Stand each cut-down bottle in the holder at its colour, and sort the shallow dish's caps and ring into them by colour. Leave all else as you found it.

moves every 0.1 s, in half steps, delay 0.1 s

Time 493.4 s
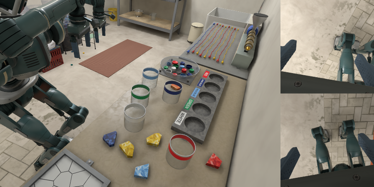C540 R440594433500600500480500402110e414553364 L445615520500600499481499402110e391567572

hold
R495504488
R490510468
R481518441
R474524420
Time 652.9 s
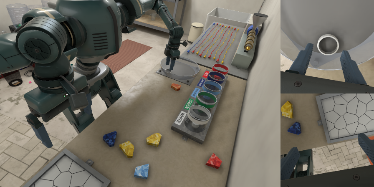C540 R461586317500600500446500416110e391558314 L556637480500600500522500402052e528558546

L502552500500504500500
L502546500
L502522500
L500508500
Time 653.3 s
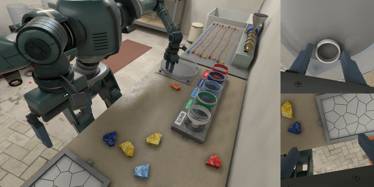C540 R461586317500600500446500416110e391558314 L556646480500600500520500402052e531560544

hold
hold
L500500500500500500490
hold
hold
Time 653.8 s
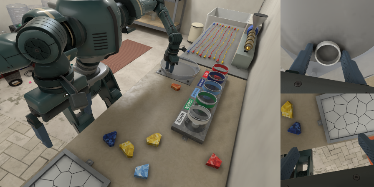C540 R461586317500600500446500416110e391558314 L556646480500600500520500402047e531560544

hold
L500496500
L500480500
L500466500
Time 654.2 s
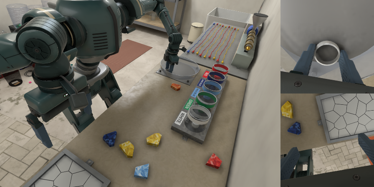C540 R461586317500600500446500416110e391558314 L556645480500600500520500402044e530560544

L498474500
hold
L500500500
hold
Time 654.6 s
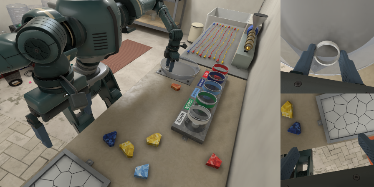C540 R461586317500600500446500416110e391558314 L556641480500600500520500402044e529559545

L500496500
L500474498
L501452490
L503442459
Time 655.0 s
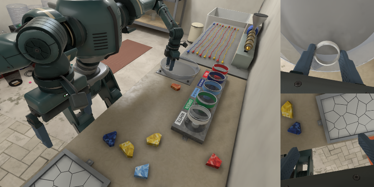C540 R461586317500600500446500416110e391558314 L556636479500600500521500402044e528558546

L506446425
L509458402
L508472394e592530421
L507478388
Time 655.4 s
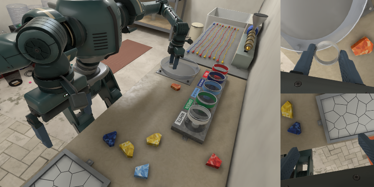C540 R461586317500600500446500416110e391558314 L558626460500600500521500402044e544565534

L510476390
L508478390
L508478392
L508478390
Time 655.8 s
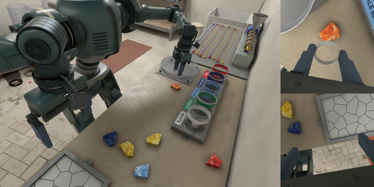C540 R461586317500600500446500416110e391558314 L559621436500600500521500402044e560568511

L508478390
L509478388
L512480390
L514484392e512486390
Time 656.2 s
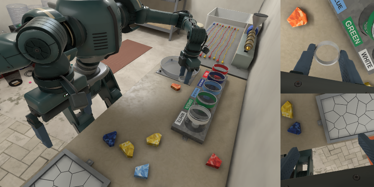C540 R461586317500600500446500416110e391558314 L561617411500600500521500402044e566569487

L518486391e504484391
L522488389
L522494391
L524500393
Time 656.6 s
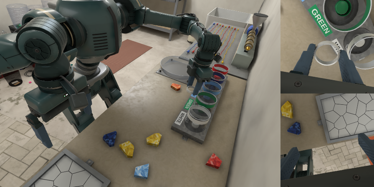C540 R461586317500600500446500416110e391558313 L565614387499600501521501402044e565566463

L523512401
L519540423
L515568452
L508574479
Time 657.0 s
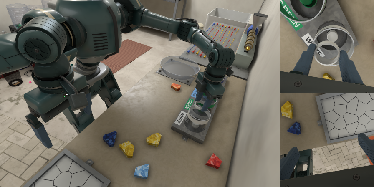C540 R461586317500600500446500416110e391558313 L569622371500600501521501402044e559569445

L503560494498500498508
L502536500
hold
hold
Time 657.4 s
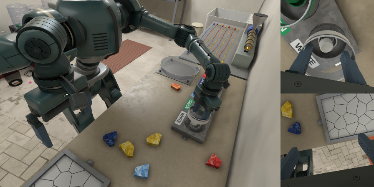C540 R461586317500600500446500416110e391558313 L569630370500600500521500402052e558573445

hold
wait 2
L500474500e502482502
L496448502e506468501
L483424510e511460509
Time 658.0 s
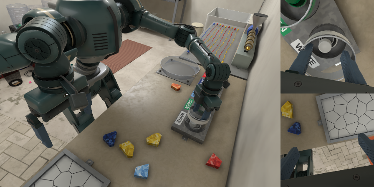C540 R461586317500600500446500416110e391557314 L569626370500600500521500402052e559570445

L466414522
L448418534
L431434544502502502540
L421446551502502502540
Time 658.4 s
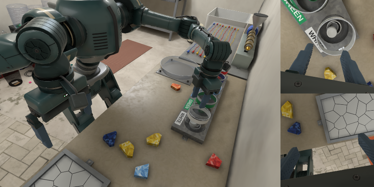C540 R461586317500600500446500416110e391558314 L560609375501600499521499402052e563563452

Re498500500 L417452552500500500540e512470537
L416456554500500500540e510454535
L416458554502500502537e505460524
L431466544e502462518
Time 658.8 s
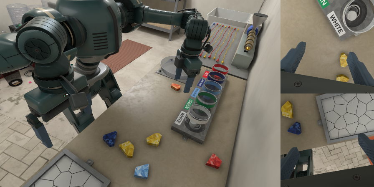C540 R461586317500600500446500416110e391558314 L542599387501600499520499402087e565556459

L449476532e499462512
L472486517
hold
hold
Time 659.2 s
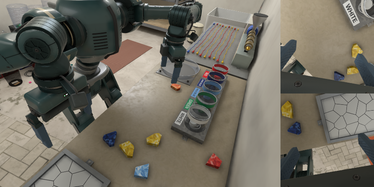C540 R461586317500600500446500416110e391558314 L533594393500600500520500402110e565551461

L500502498500500500500
hold
L500500500
hold
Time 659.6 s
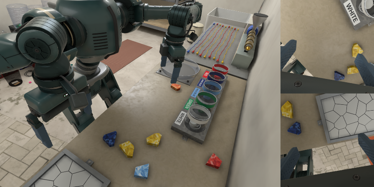C540 R461586317500600500446500416110e391558314 L533594393500600500520500402110e565551461

hold
hold
hold
hold
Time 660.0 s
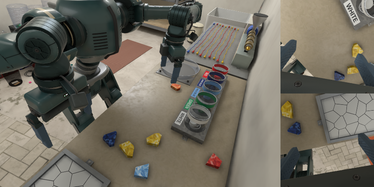C540 R461586317500600500446500416110e391558314 L533594393500600500520500402110e565551461

hold
hold
hold
hold
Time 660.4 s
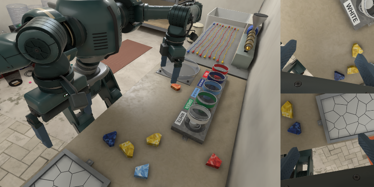C540 R461586317500600500446500416110e391558314 L533594393500600500520500402110e565551461

done
